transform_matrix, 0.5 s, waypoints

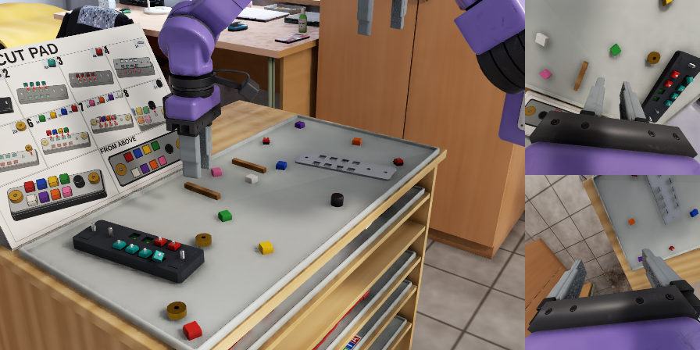R 501 -1 248, 0 0 -100, 0 100 0, 94. L 440 507 97, 0 1 -100, -51 86 0, 28. Base. Camera -256 939 469, 70 -57 -43, -63 -77 -1
right matrix: -1.000 0.001 -0.002 0.501 0.001 1.000 0.000 -0.001 0.002 0.000 -1.000 0.248; gripper: 0.094
left matrix: -0.859 -0.512 0.002 0.440 -0.512 0.859 0.005 0.507 -0.004 0.003 -1.000 0.097; gripper: 0.028
base: 0.000 0.000 0.000

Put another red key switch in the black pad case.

right matrix: -1.000 0.001 -0.001 0.501 0.001 1.000 0.000 -0.001 0.001 0.000 -1.000 0.248
left matrix: -0.739 -0.673 0.002 0.547 -0.673 0.739 0.001 0.326 -0.002 -0.001 -1.000 0.096
